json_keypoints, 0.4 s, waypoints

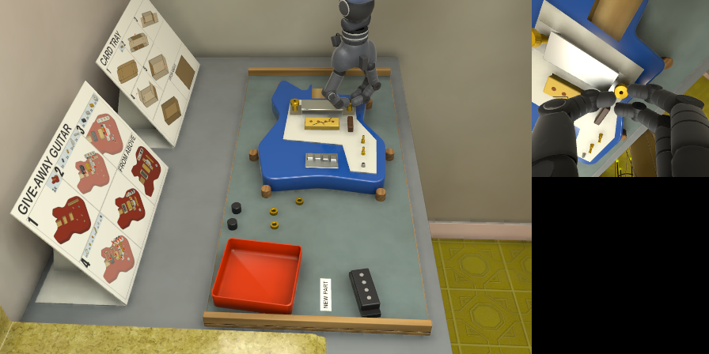R 744 -408 82, -1 0 -100, -70 -72 0, 6, tips 0 -18 159, 15 19 161, -15 2 156. Base. Camera 490 762 911, 29 -68 -67, -93 -35 -5
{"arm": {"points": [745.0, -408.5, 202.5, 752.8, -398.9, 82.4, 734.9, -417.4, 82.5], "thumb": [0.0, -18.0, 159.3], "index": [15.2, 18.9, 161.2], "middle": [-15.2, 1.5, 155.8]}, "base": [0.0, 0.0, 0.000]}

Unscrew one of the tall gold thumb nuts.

{"arm": {"points": [743.1, -415.8, 201.0, 742.2, -405.2, 81.0, 740.5, -425.1, 80.9], "thumb": [0.0, -14.0, 157.3], "index": [15.2, 12.9, 159.2], "middle": [-15.2, 1.9, 155.5]}, "base": [0.0, -0.1, 0.000]}
